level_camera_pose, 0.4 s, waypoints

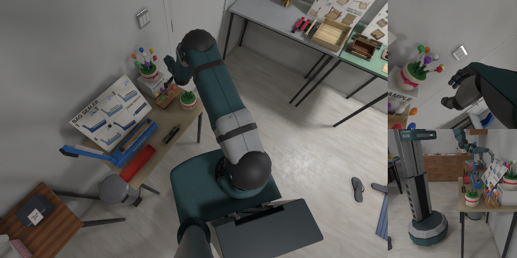R -140 780 757, -11 86 51, -42 -50 76, 35, tips 15 22 125, 21 72 125, 4 72 126. Camera 1113, 0 91 42, 100 0 0
R465695439489586551458450576035t500500500i500500500m500500500

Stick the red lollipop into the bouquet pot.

R465720439489586551458450576035i500501501
